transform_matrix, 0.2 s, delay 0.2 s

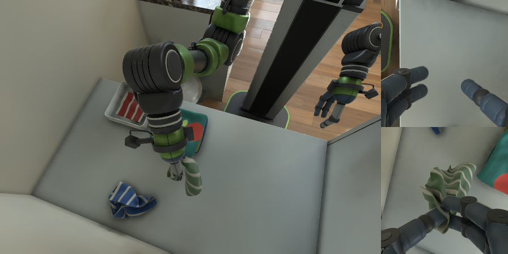R 636 -204 357, 12 8 -99, -81 -57 -14, 0, tips 0 -5 142, 12 7 145, -12 6 144. L 294 138 214, 40 5 -92, 91 14 40, 37, tips 0 28 145, 12 -27 147, -12 -26 147. Base. Camera 709 -109 831, -32 -20 -93, -43 90 -5
right matrix: 0.573 -0.812 0.117 0.636 -0.820 -0.567 0.080 -0.204 0.001 -0.142 -0.990 0.357; gripper: 0.000; thumb: 0.000 -0.005 0.142; index: 0.012 0.007 0.145; middle: -0.012 0.006 0.144
left matrix: -0.149 0.906 0.397 0.294 0.989 0.141 0.047 0.138 -0.013 0.399 -0.917 0.214; gripper: 0.037; thumb: 0.000 0.028 0.145; index: 0.012 -0.027 0.147; middle: -0.012 -0.026 0.147
base: 0.000 0.000 0.000

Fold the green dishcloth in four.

right matrix: 0.584 -0.803 0.114 0.624 -0.812 -0.579 0.081 -0.194 0.001 -0.140 -0.990 0.356; thumb: 0.000 0.015 0.130; index: 0.012 -0.011 0.136; middle: -0.012 -0.010 0.135
left matrix: -0.131 0.936 0.326 0.340 0.989 0.147 -0.024 0.098 -0.071 0.320 -0.945 0.211; thumb: 0.000 0.027 0.145; index: 0.012 -0.026 0.147
